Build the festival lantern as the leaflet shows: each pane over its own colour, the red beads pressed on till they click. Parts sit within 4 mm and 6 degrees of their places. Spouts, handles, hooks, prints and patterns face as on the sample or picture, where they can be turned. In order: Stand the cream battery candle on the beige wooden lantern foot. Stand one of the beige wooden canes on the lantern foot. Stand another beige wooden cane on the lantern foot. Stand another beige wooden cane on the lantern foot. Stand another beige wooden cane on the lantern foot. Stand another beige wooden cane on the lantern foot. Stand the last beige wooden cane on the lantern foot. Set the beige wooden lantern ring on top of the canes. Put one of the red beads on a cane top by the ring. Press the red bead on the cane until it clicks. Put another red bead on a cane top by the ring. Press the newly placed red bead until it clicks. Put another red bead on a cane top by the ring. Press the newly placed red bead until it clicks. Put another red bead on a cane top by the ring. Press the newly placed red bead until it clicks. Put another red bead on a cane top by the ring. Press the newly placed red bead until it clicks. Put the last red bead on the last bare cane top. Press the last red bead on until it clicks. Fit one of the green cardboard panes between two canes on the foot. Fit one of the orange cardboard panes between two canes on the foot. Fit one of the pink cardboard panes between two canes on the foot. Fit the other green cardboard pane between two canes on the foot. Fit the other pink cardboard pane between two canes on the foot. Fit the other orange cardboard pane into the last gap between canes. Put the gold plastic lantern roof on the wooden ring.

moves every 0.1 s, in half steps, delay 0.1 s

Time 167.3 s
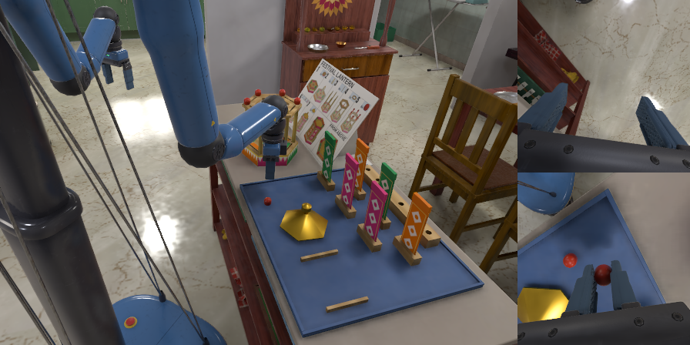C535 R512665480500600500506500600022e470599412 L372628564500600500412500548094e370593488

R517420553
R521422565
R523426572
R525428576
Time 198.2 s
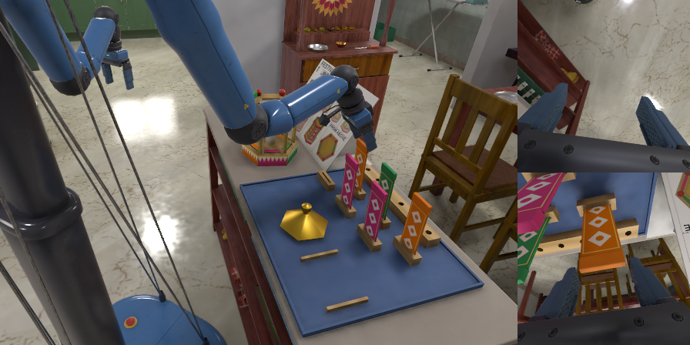C535 R583635482546588514471500596062e494591424 L372628564500600500412500548094e370593488

hold
hold
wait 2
R500484500
R500466500
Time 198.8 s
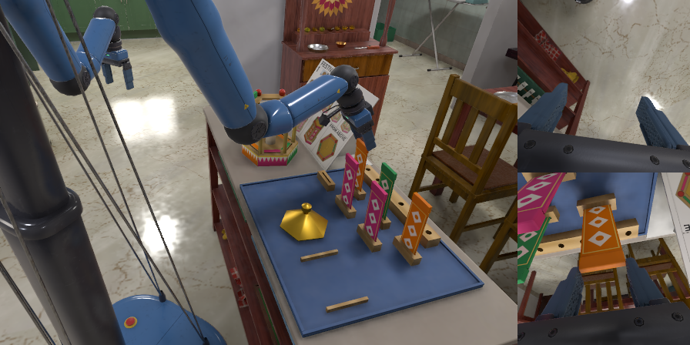C535 R583635482546588514471500596059e494591424 L372628564500600500412500548094e370593488

R499440503
R492422509
R481420531498498501500
R469426554
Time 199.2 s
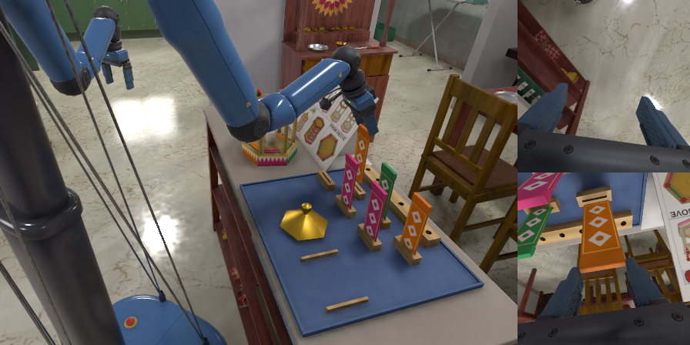C535 R582621484546588514470500596059e495590426 L373628564500600500412500548094e370593488

R461432567501496502500
R456436573501494502500
R455436575500494500500
R453438576498494501500
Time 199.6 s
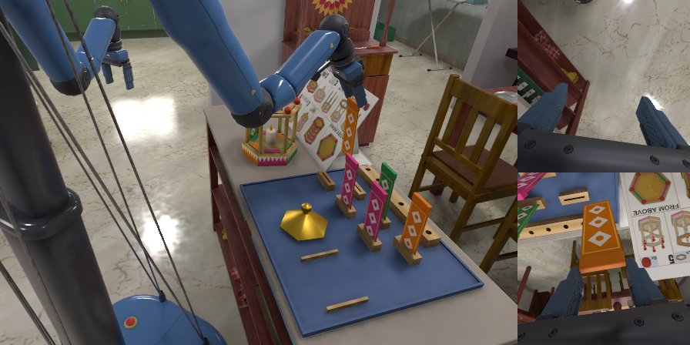C535 R573606499545588516467500594059e496586434 L372628564500600500412500548094e370593488

R451440575499494503500
R449442577501494502500
R449444577501492502500
R447446578501490502500
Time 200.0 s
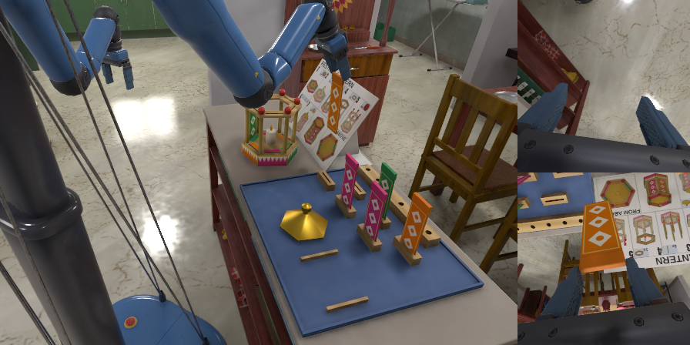C535 R562593516543588517463500593059e496580447 L372628564500600500412500548094e370593488

R447448578501490502500
R445450579500490500500
R445448579500490500500
R444452579499488503500
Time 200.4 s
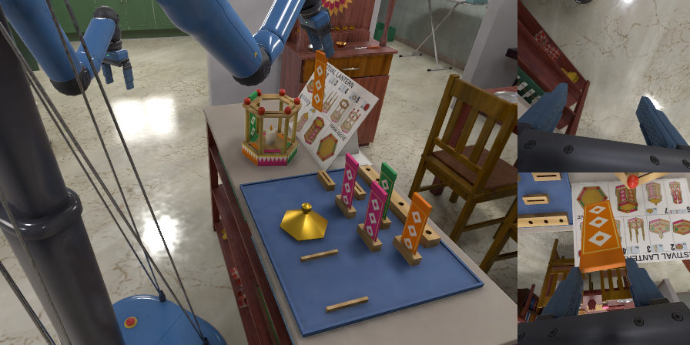C535 R550582534541589520456500590059e494571459 L372628564500600500412500548094e370593488

R440462580499486504500
R438476581499486504500
R444496573499486503500
R453514557499488503500
